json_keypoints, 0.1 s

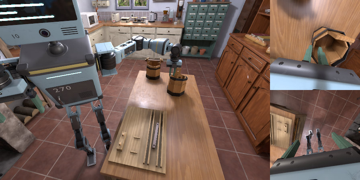R 416 -118 1184, 0 1 -100, 0 -100 -1, 110. L 76 747 972, 1 -1 -100, 50 87 -1, 20. Base. Camera 836 159 1510, -75 26 -61, 34 94 -2
{"right": {"points": [415.8, -118.2, 1304.1, 416.0, -52.5, 1184.4, 415.9, -182.5, 1183.7]}, "left": {"points": [75.1, 748.9, 1091.6, 85.7, 764.7, 971.4, 65.9, 730.1, 971.8]}, "base": [0.0, 0.0, 0.000]}

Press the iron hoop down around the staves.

{"right": {"points": [417.0, -113.3, 1304.7, 417.2, -48.2, 1184.8, 417.0, -178.2, 1184.6]}, "left": {"points": [77.9, 749.2, 1079.6, 88.1, 766.4, 959.6, 68.5, 732.0, 959.6]}, "base": [0.1, 0.1, 0.000]}
